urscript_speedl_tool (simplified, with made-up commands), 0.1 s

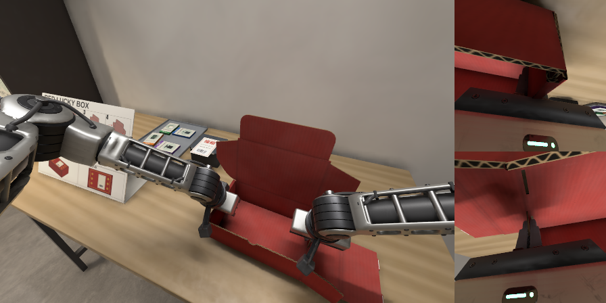R 215 473 278, 17 92 37, -92 1 40, 2. L -7 483 378, 21 89 41, -90 1 45, 10. Base. Camera 508, 0 59 81, 100 0 0

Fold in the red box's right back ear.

right: speedl(in_tool([0.000, 0.000, 0.000, 0.00, 0.00, 0.00]), a=5)
right: rq_move(255)
left: speedl(in_tool([0.000, 0.000, 0.000, 0.00, 0.00, 0.00]), a=5)
left: rq_move(237)
set_base([0.000, 0.000, 0.00])
